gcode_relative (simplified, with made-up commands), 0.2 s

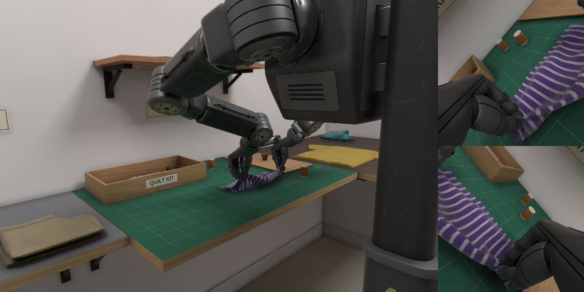R 416 -299 52, 5 1 -100, 97 23 5, 0, tips 12 29 104, 18 38 104, 3 35 104, -11 38 102, -23 40 91. L 419 -113 52, 4 -1 -100, -98 21 -5, 0, tips 12 -32 105, 19 -39 105, 4 -40 106, -11 -38 102, -23 -40 92. Base. Camera -240 573 336, 74 -65 -19, -67 -75 -2

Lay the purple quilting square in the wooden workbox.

T1 G91 G1 X2.0 Y-0.2 Z2.8 A0.0 B-0.2 C0.0 S0.0
T2 G91 G1 X1.8 Y0.2 Z2.9 A0.0 B-0.2 C0.0 S0.0
